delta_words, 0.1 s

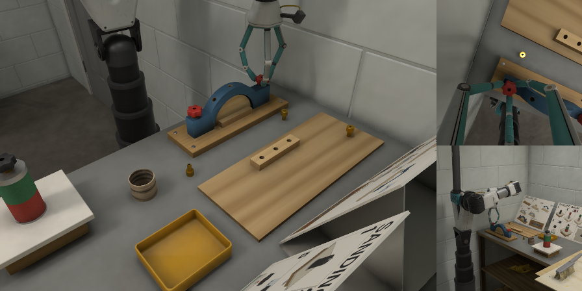R 101 428 832, 0 100 0, -83 0 -56, 28, tips 0 -21 198, 18 10 199, -17 10 199. Camera 517, -2 62 79, 100 4 0

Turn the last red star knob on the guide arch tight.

R right 1 cw 40 close 15t500516495i478487491m521486491
